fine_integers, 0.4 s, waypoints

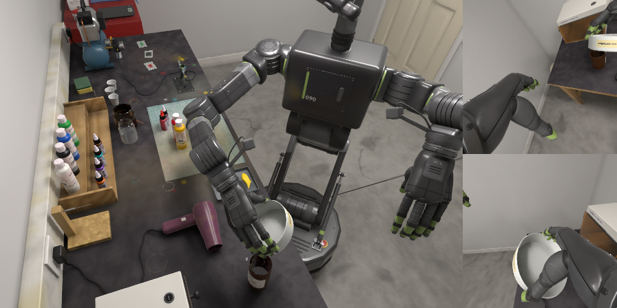R 594 11 204, -27 64 -72, 89 45 8, 96, tips 16 -23 117, 22 115 119, 5 115 121, -12 116 117, -28 106 101. L 489 262 299, 0 0 -100, -100 0 0, 96, tips 15 12 123, 21 -106 124, 4 -106 125, -13 -107 122, -28 -104 102. Camera 998 96 856, -63 -30 -72, -44 90 1
59446,1113,20397,-12500,-21162,-6004,9600,1560,-2259,11722,2201,11509,11895,499,11493,12092,-1225,11592,11684,-2844,10557,10149,48860,26191,29860,22211,-22197,-12,9600,1502,1197,12309,2111,-10564,12424,398,-10618,12530,-1255,-10691,12154,-2815,-10436,10223

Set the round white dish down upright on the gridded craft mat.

57234,-900,20389,-12911,-24324,-4219,9600,981,-1157,12024,1896,9278,12544,687,10448,12323,-1012,10343,12082,-2844,10570,10160,48856,26176,29870,22226,-22210,-12,9600,1501,1196,12309,2111,-10563,12425,398,-10617,12531,-1256,-10692,12153,-2815,-10435,10223
